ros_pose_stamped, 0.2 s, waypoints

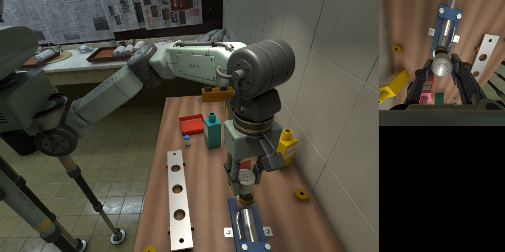R 709 -308 125, 0 0 -100, -100 -5 0, 41. Camera 570 -562 482, 10 79 -60, 98 -18 -8
pose: {position: {x: 0.7095, y: -0.3085, z: 0.1246}, orientation: {x: -0.726, y: 0.688, z: -0.002, w: 0.001}}
gripper: {position: 0.0406}

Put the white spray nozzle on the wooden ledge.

pose: {position: {x: 0.6891, y: -0.2737, z: 0.1306}, orientation: {x: -0.707, y: 0.707, z: -0.002, w: 0.001}}
gripper: {position: 0.0308}
